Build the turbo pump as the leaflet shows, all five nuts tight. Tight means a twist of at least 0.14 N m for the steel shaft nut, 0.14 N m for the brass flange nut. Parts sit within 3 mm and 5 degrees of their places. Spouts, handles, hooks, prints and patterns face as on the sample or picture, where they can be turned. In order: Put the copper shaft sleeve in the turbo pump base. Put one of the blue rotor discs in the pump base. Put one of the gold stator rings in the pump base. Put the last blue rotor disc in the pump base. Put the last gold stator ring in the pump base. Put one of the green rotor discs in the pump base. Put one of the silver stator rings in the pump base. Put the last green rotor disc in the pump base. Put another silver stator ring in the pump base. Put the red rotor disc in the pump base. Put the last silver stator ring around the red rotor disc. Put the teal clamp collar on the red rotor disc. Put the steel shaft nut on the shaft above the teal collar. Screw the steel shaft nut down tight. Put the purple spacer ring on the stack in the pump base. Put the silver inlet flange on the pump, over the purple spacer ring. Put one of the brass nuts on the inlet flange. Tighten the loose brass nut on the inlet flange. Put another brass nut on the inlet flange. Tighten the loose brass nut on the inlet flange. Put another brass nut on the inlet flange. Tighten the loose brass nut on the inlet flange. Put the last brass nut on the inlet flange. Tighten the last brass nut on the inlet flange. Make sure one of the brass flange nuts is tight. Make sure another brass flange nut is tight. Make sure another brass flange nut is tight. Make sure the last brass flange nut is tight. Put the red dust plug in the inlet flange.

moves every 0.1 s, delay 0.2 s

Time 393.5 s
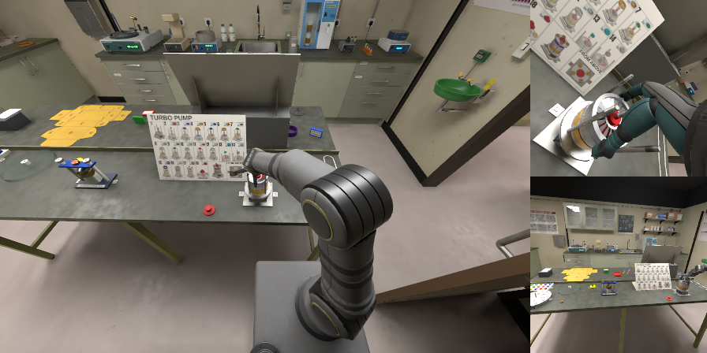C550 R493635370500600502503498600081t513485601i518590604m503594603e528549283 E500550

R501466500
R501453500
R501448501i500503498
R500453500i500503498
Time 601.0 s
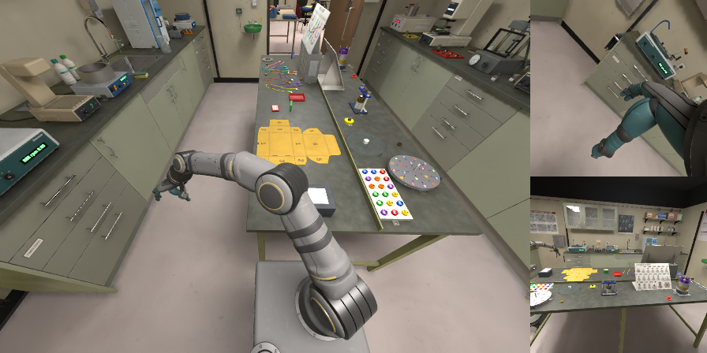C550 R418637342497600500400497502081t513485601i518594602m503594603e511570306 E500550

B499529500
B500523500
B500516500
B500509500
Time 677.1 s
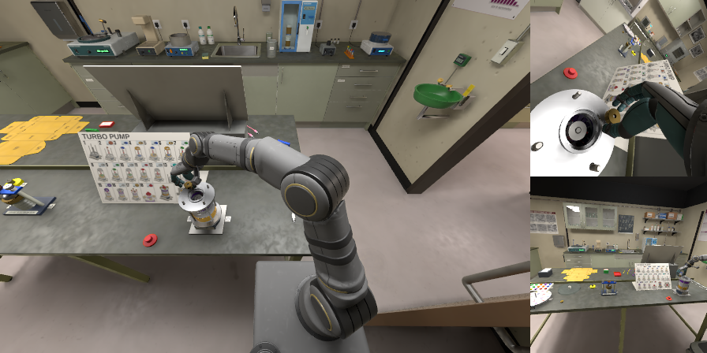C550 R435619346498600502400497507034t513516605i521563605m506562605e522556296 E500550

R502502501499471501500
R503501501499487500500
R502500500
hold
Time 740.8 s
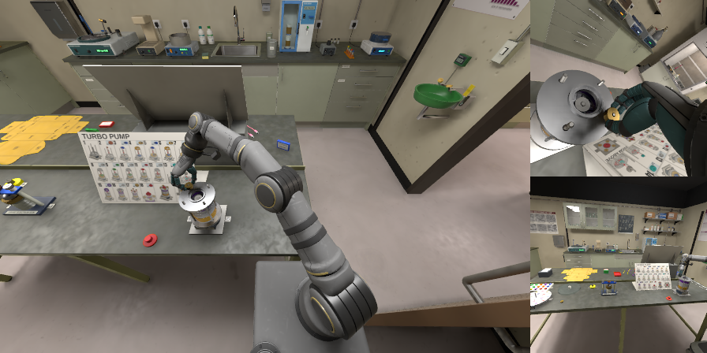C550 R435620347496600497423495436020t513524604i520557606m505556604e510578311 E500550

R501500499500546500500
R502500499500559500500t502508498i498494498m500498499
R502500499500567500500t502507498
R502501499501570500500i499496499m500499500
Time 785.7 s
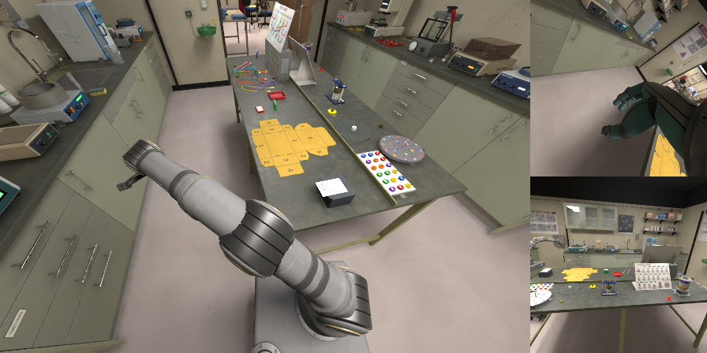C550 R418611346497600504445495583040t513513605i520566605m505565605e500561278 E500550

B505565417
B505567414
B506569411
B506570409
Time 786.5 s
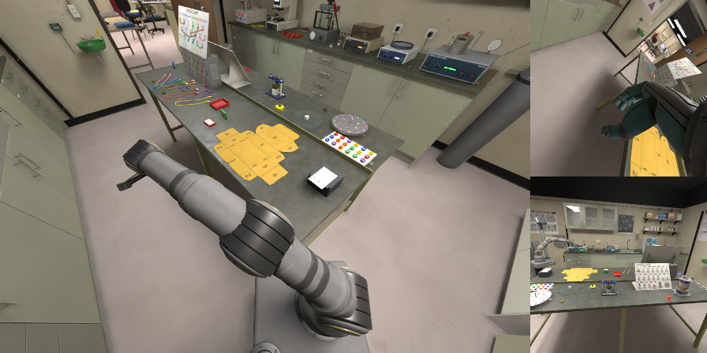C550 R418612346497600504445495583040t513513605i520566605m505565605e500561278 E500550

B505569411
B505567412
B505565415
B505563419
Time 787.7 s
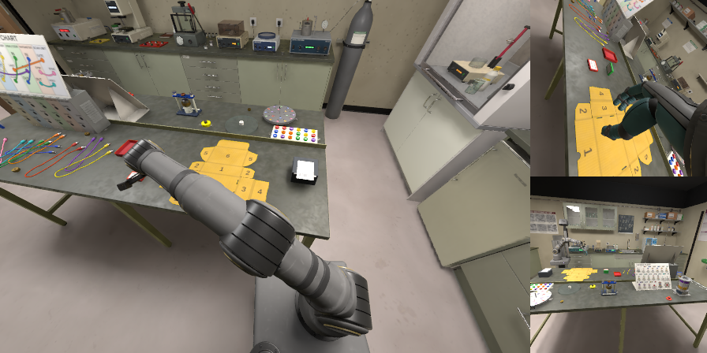C550 R418611346497600504445495583040t513513605i520566605m505565605e500561278 E500550

B501525468
B501519475
B500513483
B500507491
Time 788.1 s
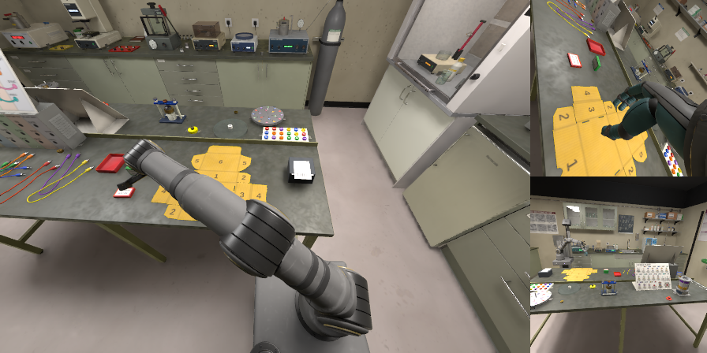C550 R418612346497600504445495583040t513513605i520566605m505565605e500561278 E500550

hold
hold
hold
hold
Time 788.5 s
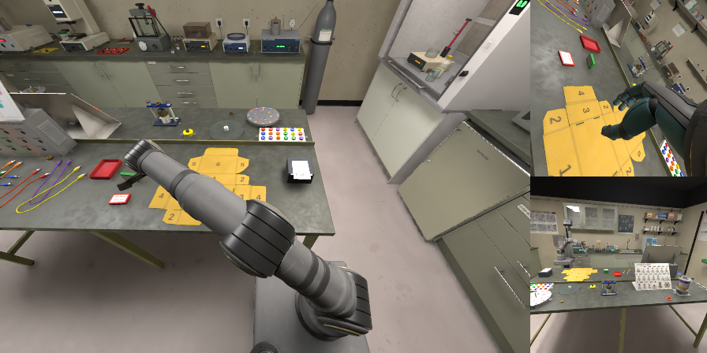C550 R418611346497600504445495583040t513513605i520566605m505565605e500561278 E500550

hold
B500502500
B500507500
B500513500
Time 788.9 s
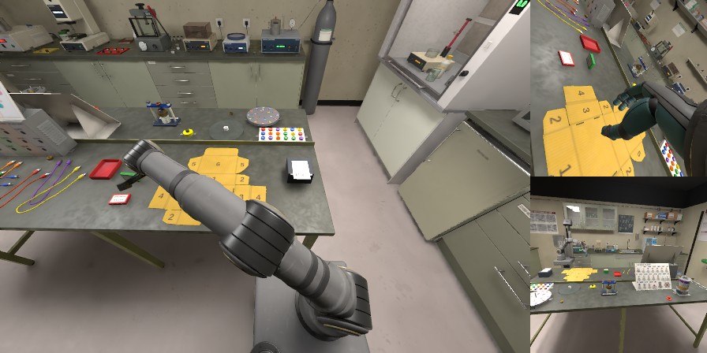C550 R418612346497600504445495583040t513513605i520566605m505565605e500561278 E500550

B500518500
B500523500
B500529500
B500534500
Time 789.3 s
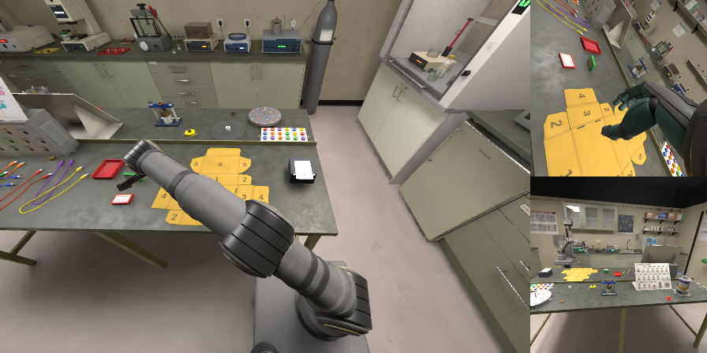C550 R418612346497600504445495583040t513513605i520566605m505565605e500561278 E500550

B500539500
B500544500
B500549500
B500553500
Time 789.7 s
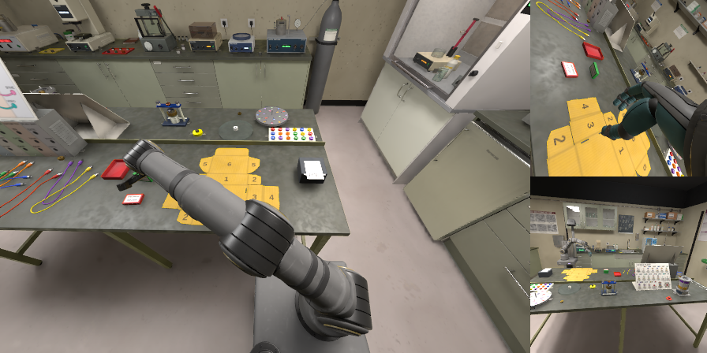C550 R418612346497600504445495583040t513513605i520566605m505565605e500561278 E500550

B500557500
B500561500
B500565500
B500568500
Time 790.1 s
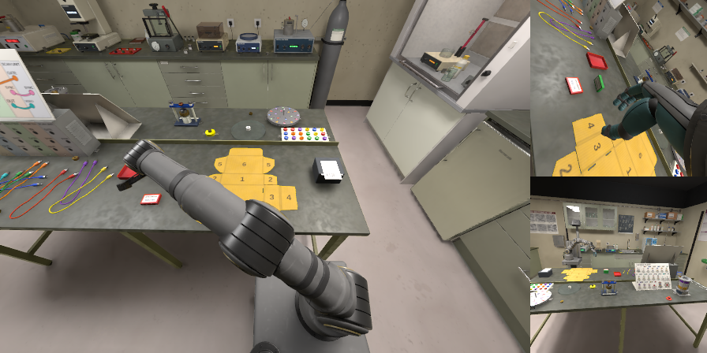C550 R418612346497600504445495583040t513513605i520566605m505565605e499561278 E500550

B499570500
B499573500
B500576500
B500578500
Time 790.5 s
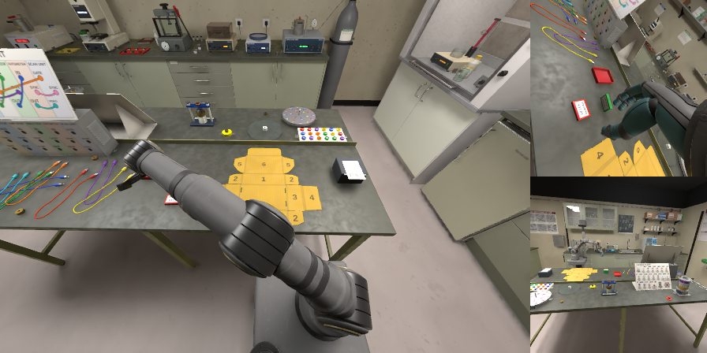C550 R418612346497600504445495583040t513513605i520566605m505565605e500561278 E500550

B500579500
B500580500
B500581500
B500581500
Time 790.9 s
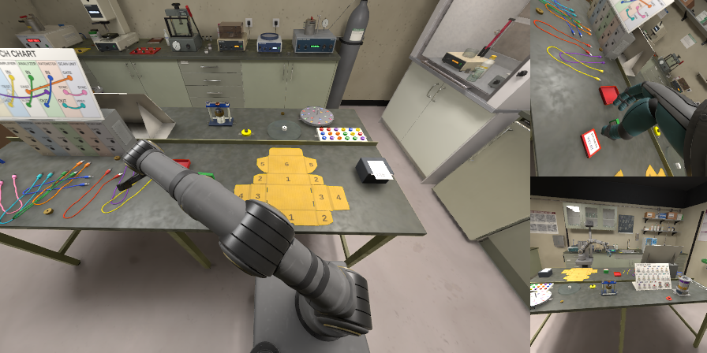C550 R418612346497600504445495583040t513513605i520566605m505565605e500561278 E500550

B500581500
B500580500
B499580500
B499578500
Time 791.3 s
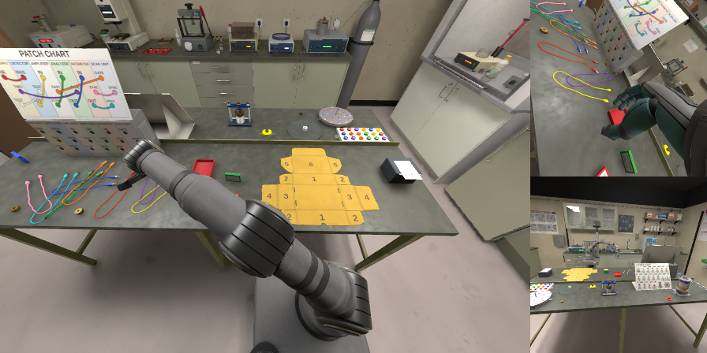C550 R418612346497600504445495583040t513513605i520566605m505565605e500561278 E500550

B500577500
B500575500
B500573500
B500570500
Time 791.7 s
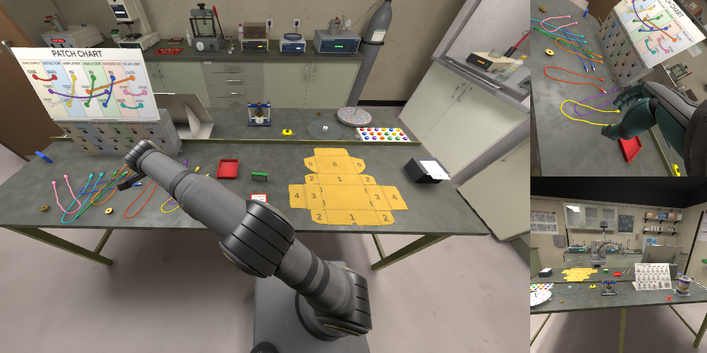C550 R418612346497600504445495583040t513513605i520566605m505565605e500561278 E500550

B500567500
B500563500
B500560500
B500556501
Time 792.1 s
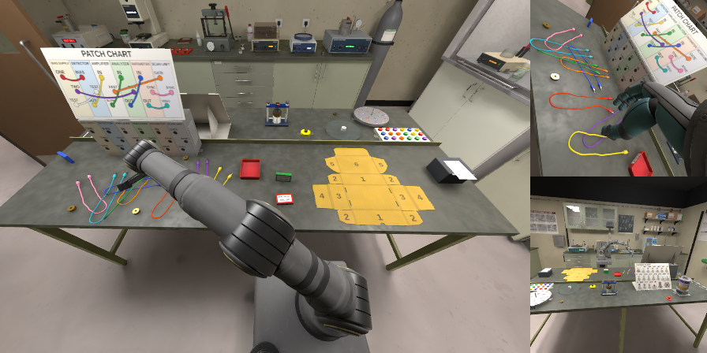C550 R418612346497600504445495583040t513513605i520566605m505565605e500561278 E500550

B499552500
B500547500
B500542500
B500537500
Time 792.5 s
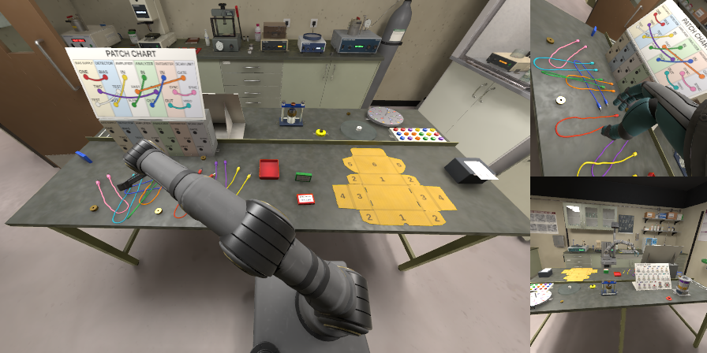C550 R418612346497600504445495583040t513513605i520566605m505565605e500561278 E500550

B500532500
B500527500
B500522500
B500516500
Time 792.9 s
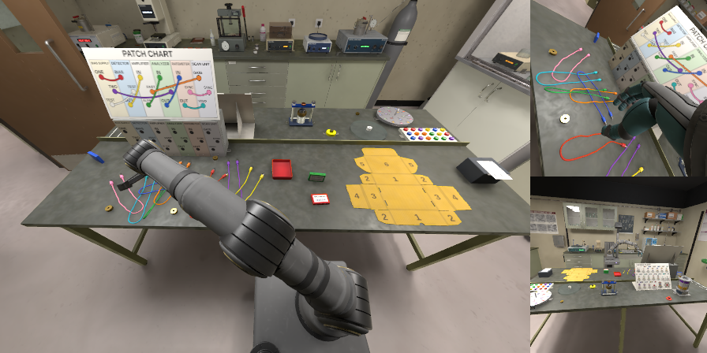C550 R418612346497600504445495583040t513513605i520566605m505565605e500561278 E500550

B500511500
hold
hold
hold
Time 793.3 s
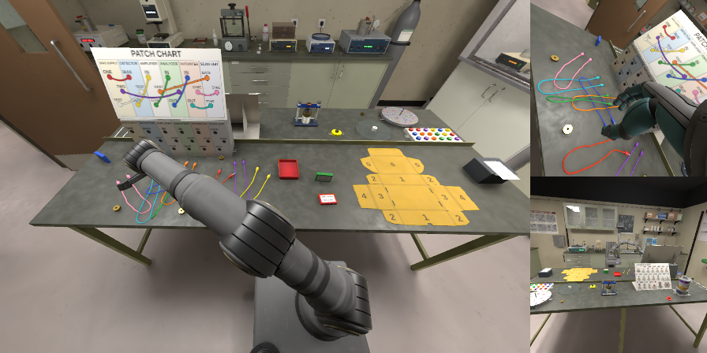C550 R418612346497600504445495583040t513513605i520566605m505565605e500561278 E500550

hold
hold
hold
hold
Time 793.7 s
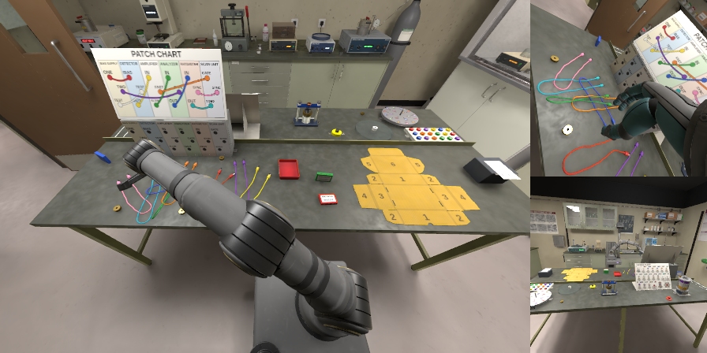C550 R418611346497600504445495583040t513513605i520566605m505565605e500561278 E500550

R500512501
R498526501
R495546501500499500500
R493557501
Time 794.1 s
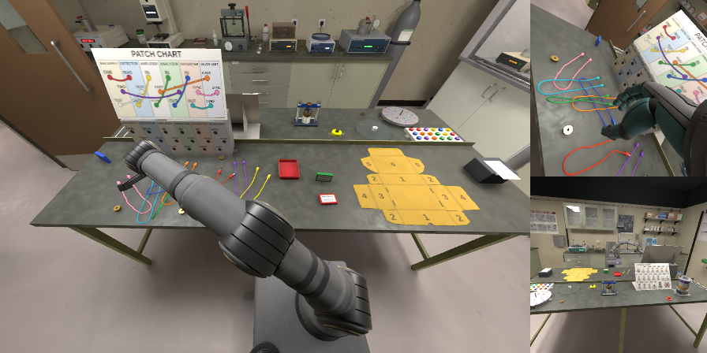C550 R418613346497600504445495583040t513513605i520566605m505565605e500561278 E500550

R493565501500498500500
R493567502
R494563502
R495556501
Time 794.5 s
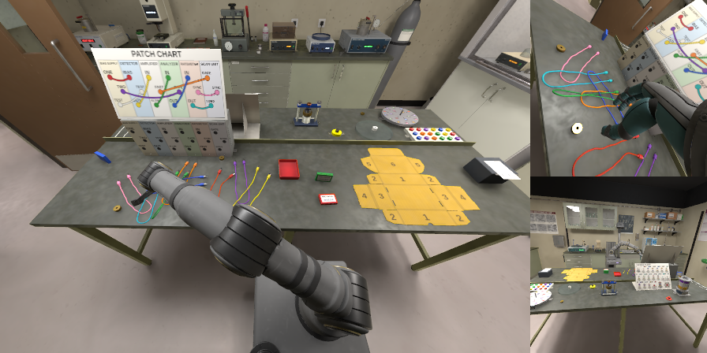C550 R415632346498600504444495583040t513513605i520566605m505565605e496566279 E500550

R497545501500499501500
R499535500
R501522501
hold
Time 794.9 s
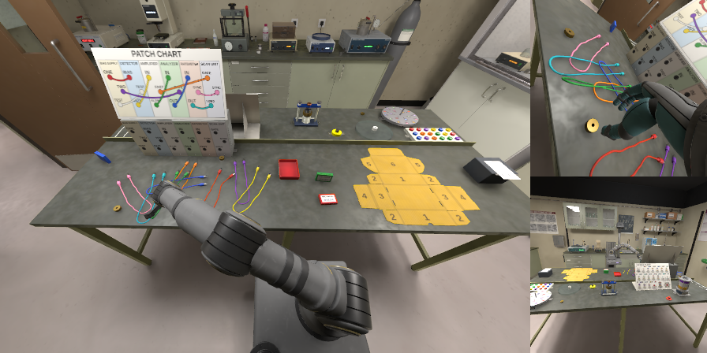C550 R413650346497600504443495582040t513513605i520566605m505565605e490574280 E500550

hold
hold
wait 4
R501508500
R501517499
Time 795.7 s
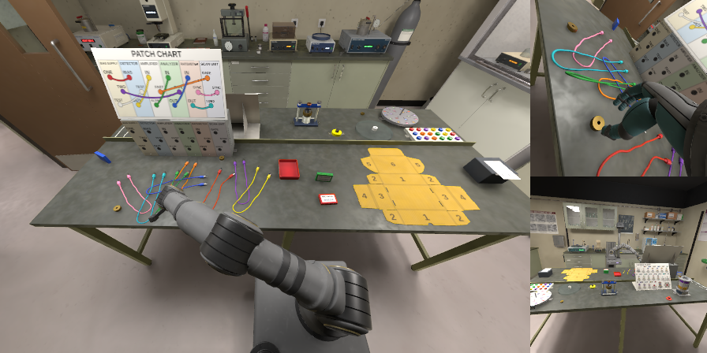C550 R413654346497600504443495582040t513513605i520566605m505565605e489576281 E500550

R501525499
R501527500
R501523500
R501518500
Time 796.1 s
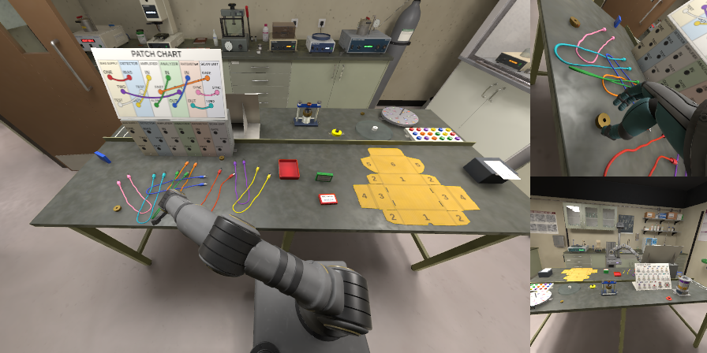C550 R413660346497600504443495582040t513513605i520566605m505565605e487578281 E500550

R501510500500501500500
hold
hold
hold
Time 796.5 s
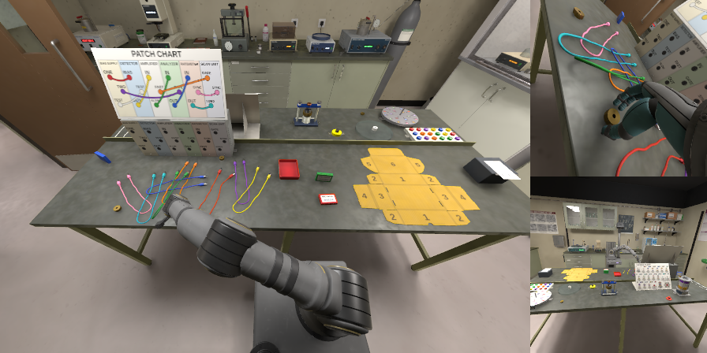C550 R413666346497600504443495582040t513513605i520566605m505565605e485582281 E500550

Rt500505500i500497500m500498501
Rt500507500i500492500m500492501
Rt500507500i500490500m500490500
Rt500506500i500495500m500494500
Rt500505500i500496500m500496500
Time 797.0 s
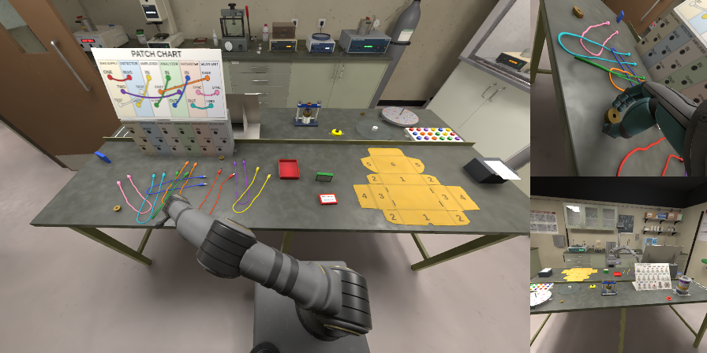C550 R413666346497600504443495582031t513517605i520561605m505561606e485582281 E500550

Rt500504499m500498499
Rt501509498i500495499m500495498
Rt501511497i499494498m500494498
hold
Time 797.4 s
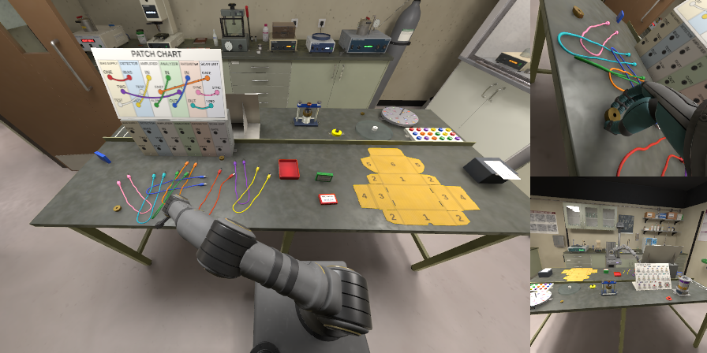C550 R413666346497600504443495582022t513521605i520556606m505556605e485582281 E500550

Rt501512497i499493498m500494498
hold
hold
R501485501
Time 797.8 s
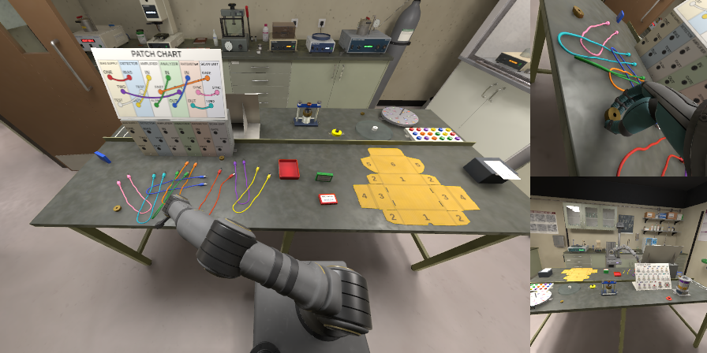C550 R413666346497600504443495582020t513522604i520555605m505555605e485582281 E500550

R504472501i499494499
R519459504500499500500
R536457507t501511497
R552460511t500510498i499495499m500496499
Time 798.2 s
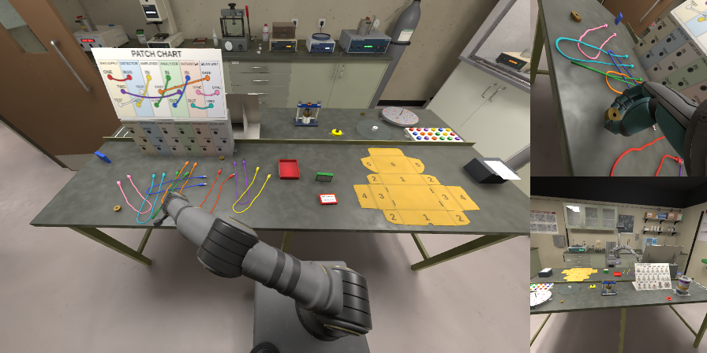C550 R414661346497600504443495582020t513522604i520555605m505555605e486580281 E500550

R560466513499499500500t500509498
R565471514499498500500t500508498
R567474515t501506499i500496499m500497499
R569479515500497499500t501504499i500497499m500498499
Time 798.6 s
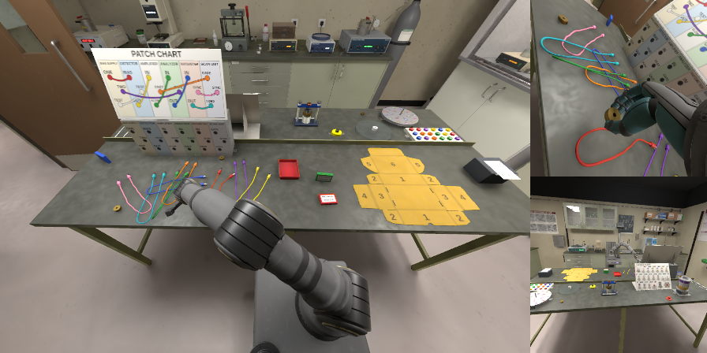C550 R430648350497600504442495582020t513522605i520555606m505555605e497566281 E500550

R569485516500497499500t500503499i500498499
R570489517500496499500t500503499
R570488517500494500500t500505499
R570484516500493500500t501510498i499496499m500497499
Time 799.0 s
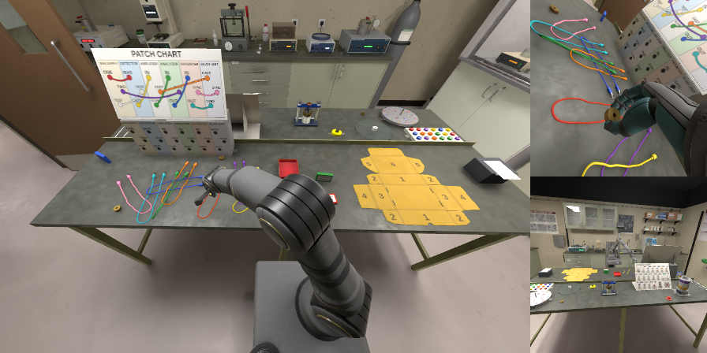C550 R452642355497600504440495580021t513521605i520555605m505555605e513554284 E500550

R570480516500491500500t501515496i499493498m500494498e553488501
R569478516500491500500t502517495i499492498m500493498
R569478515500490500500
R569478515500490500500t501514496
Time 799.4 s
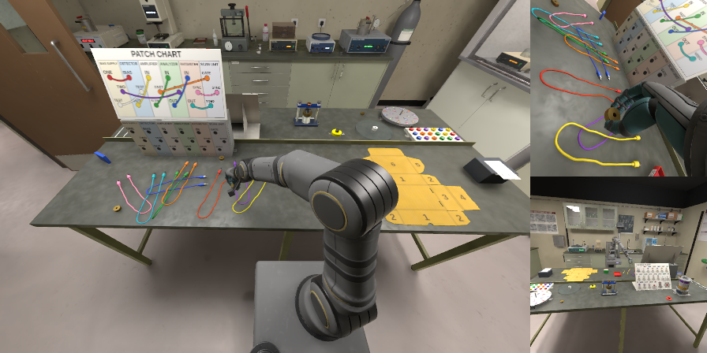C550 R474637360497600504434495575020t513522604i520555605m506555605e531549287 E500550

R570478515500490500500t501513497i499493498m499494498
R569478515500490500500t501511497
R569478515500490500500t501510498i499494499m500495499
R569478514500490500500t501508498i499495499m500496499
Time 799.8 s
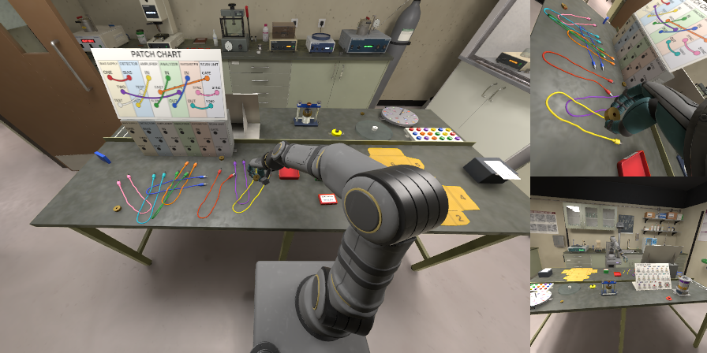C550 R497630364496600503426495567020t513523604i520555605m505555605e542547283 E500550

R569478514500491500500t501507499i499496499m500497499
R569479514500491499500t501505499i499497499m500498499
R569479514499491499500t500504499
R569479514499490499500t500503499i500498499m500499499
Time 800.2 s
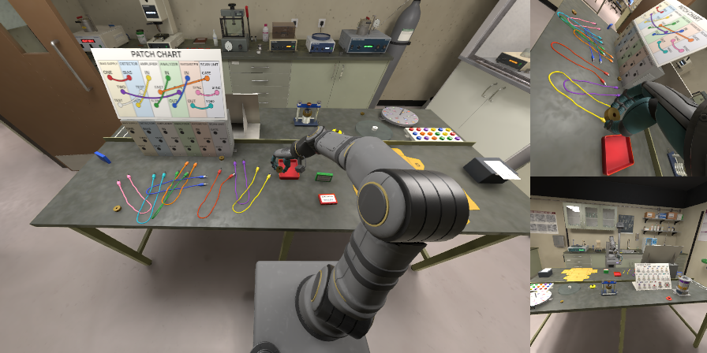C550 R519622369496600503419494558020t513522605i520555605m505555606e546547282 E500550

R569479514499490500500
R568479514500490500500t501507498i500497499m500498499
R568478514500491500500t501511498i499495499m500496499
R568478514500491500500t501516496i498492499m500493498
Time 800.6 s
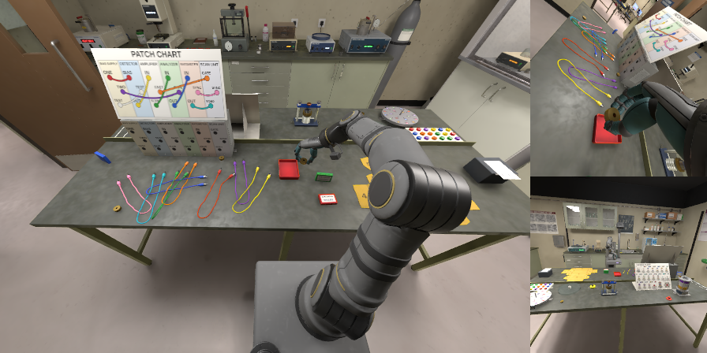C550 R542615373496600502413495548021t513521604i520555605m505555605e553549287 E500550

R566479513500491500500t501517495i498491498
R557483512500492500500t501515496
R545486509500494500500t501511497i499493498m500494498
R527491506t501508498i500495498m500496498
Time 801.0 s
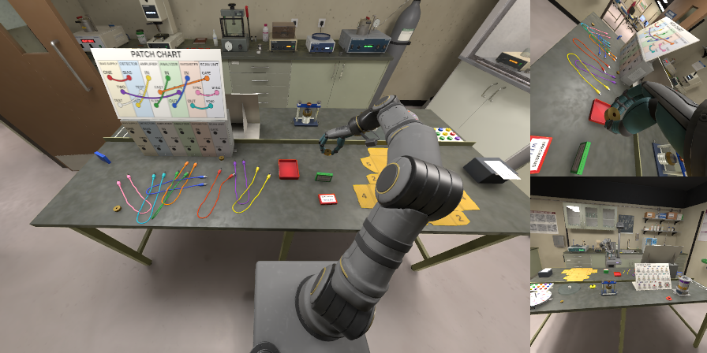C550 R564608378495600502408495539019t513523604i520555606m505554605e562556296 E500550

Rt501506499i500496499m500497499
Rt501505499i500497499m500498499
hold
hold
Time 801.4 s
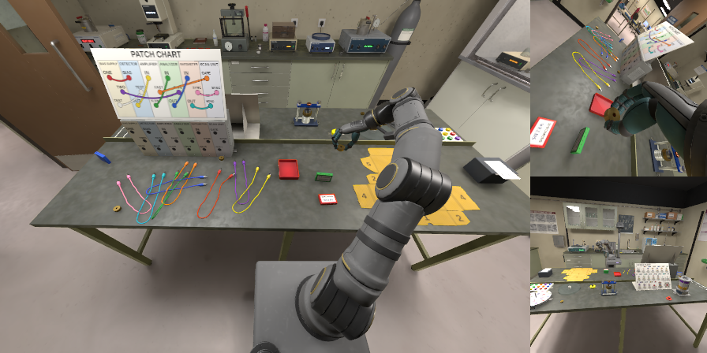C550 R573606380495600501406495535020t513522604i520555605m506554605e568563302 E500550

R500500500t500506499
Rt501508498i499496499m500497499
B500497500
B500493500
Rt501509498i499495499m499496499 B500487500
Rt501510498i499494499 B500482500
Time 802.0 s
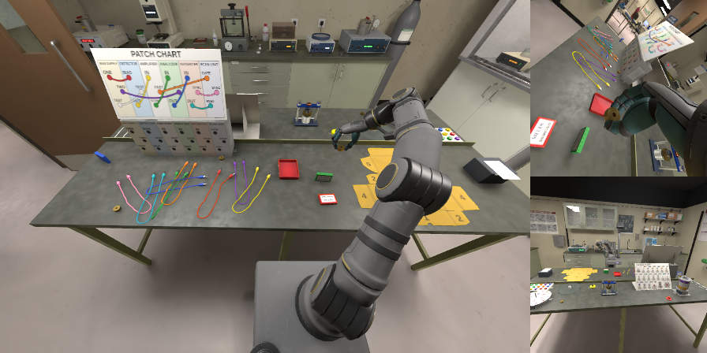C550 R573606380495600502407495535020t513522604i520555605m506554605e568563302 E500550

B500476500
B500471500
Rt500507499i499495499m500497499 B500465500
Rt500505499i499496499m500498499 B500460500
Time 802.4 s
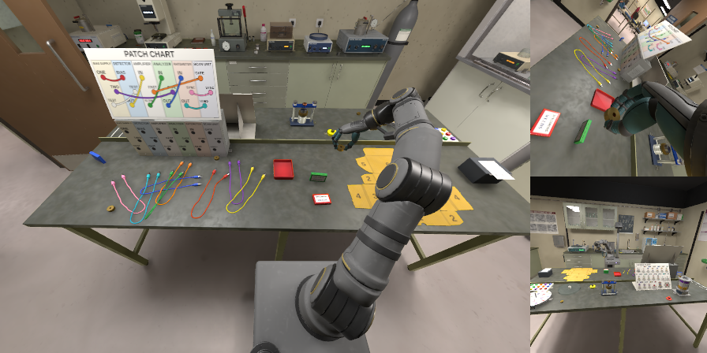C550 R573606380495600502407495535020t513522604i520555606m505554605e567563302 E500550

Rt500504499i499497499 B500456500
Rt500504499m501499500 B500452500
Rt500503499i500498499 B500447500
B500442501
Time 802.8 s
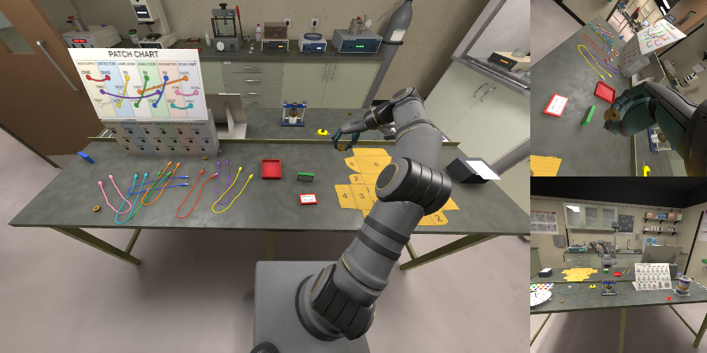C550 R573606380495600502407495535021t513521605i520555606m505554605e566563302 E500550

Rt500504499 B500438501
Rt501508499i499496500m500497499 B500435500
Rt501512498i499495499m499495498 B500432500
Ri499494499 B500430500
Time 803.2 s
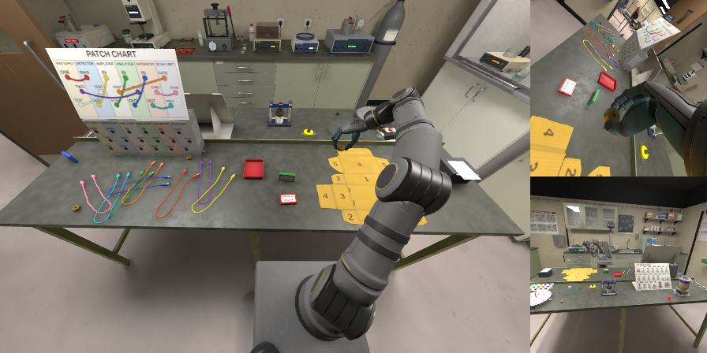C550 R573606380495600502407495535021t513521604i520555605m506555606e565563302 E500550

Rt501508498i499495498m500496498 B499427500
Rt500506499i499496499m500497499 B499425500
Rt500504499m500498499 B500422500
Rt500504499i500497499m500499500 B500421500
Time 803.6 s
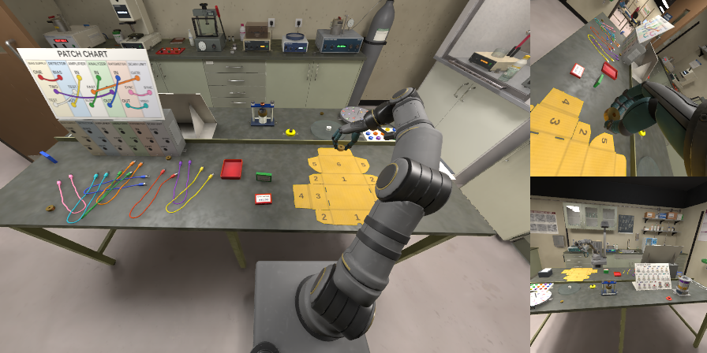C550 R573606380495600501407495535020t513522605i520555605m505554605e565563302 E500550

Rt500503499i500498499 B500420500
B500420501
Rm500499500 B500419501
Rt501507499i500497500m500498499 B500419500
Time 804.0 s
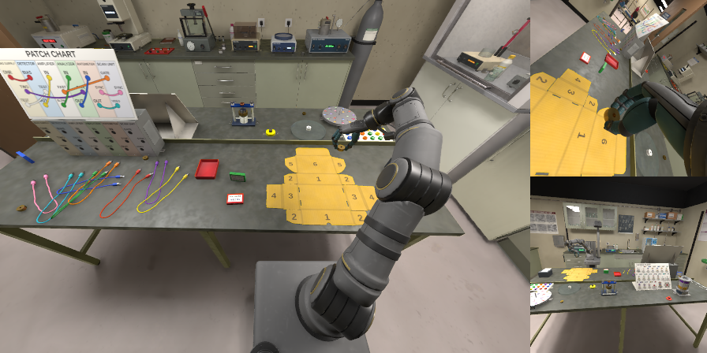C550 R573606380495600502407495535021t513521605i520555605m505555606e564563302 E500550

Rt501511498i499495499m500496498 B500419500
Ri499494499 B500420500
Rt500508498i499495499 B500422500
Rt500506499i499496499m500498499 B500424500
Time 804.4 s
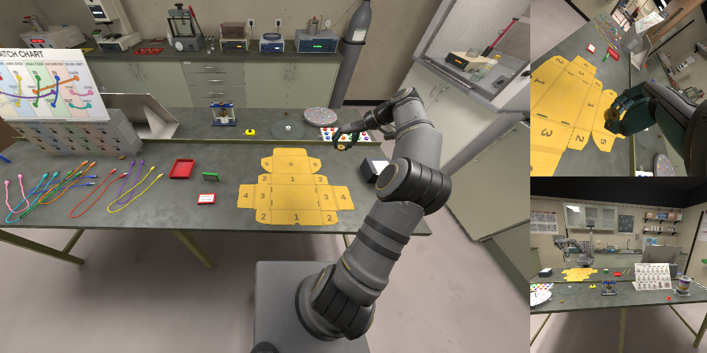C550 R573606380495600502407495535020t513522605i520556606m505554605e564563302 E500550

Rt500504499 B500425500
Rt500503499i500497499m500499500 B500427501
Ri500498499 B500430500
B500434500
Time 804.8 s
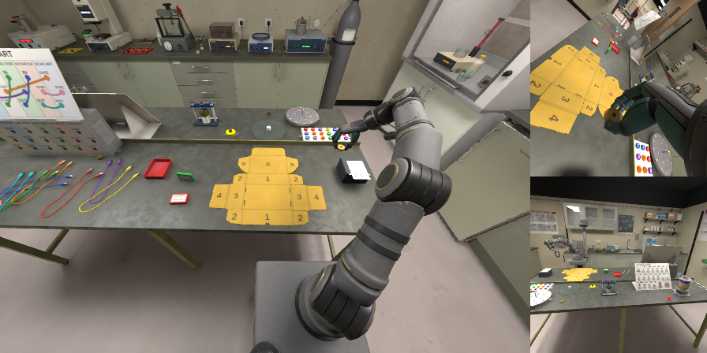C550 R573606380495600502407495535021t513521605i520555606m505554605e565563302 E500550

Rt501507499i499497499m500498499 B499437500
Rt501511498i499495499m500496499 B499441501
Rt501513497i499493499m500494498 B500444500
Ri499493498 B500448500
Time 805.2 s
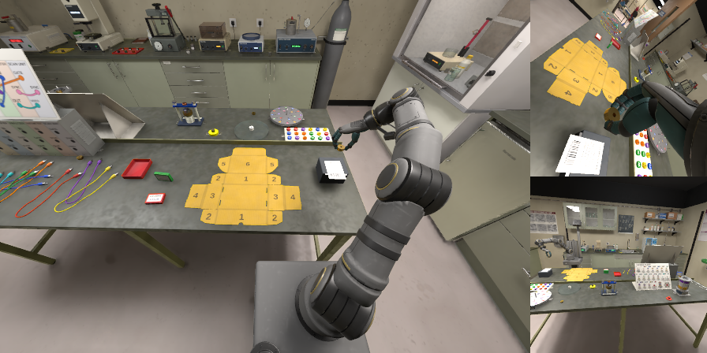C550 R573606380495600501407495535021t513522604i520556605m505555605e565563302 E500550

Rt501509497i499494498m500496498 B500453500
Rt501507499i499495499m500497499 B500458500
Rt501505499i500496499m500498499 B500463500
Rt501506499 B500468500
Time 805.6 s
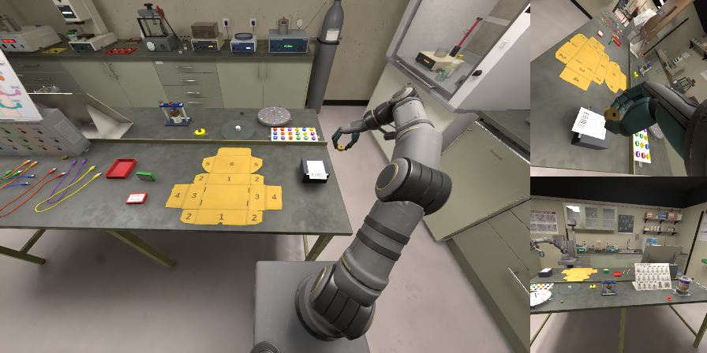C550 R573606380495600502407495535020t513522604i520555605m505554605e566563302 E500550

Rt501506499i500497499 B500473500
R499499500t500504499m500499500 B500478500
B500484500
Ri499498500 B500489500
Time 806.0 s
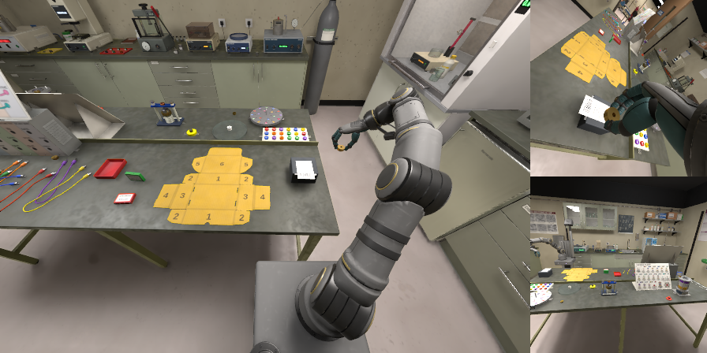C550 R573606380495600502407495535021t513521605i521555605m506554605e567563302 E500550

Rt501505499i499497499
Rt501506499m500498499 B500496503
B500494508
Rt501507498i499496499m500497499 B500488516
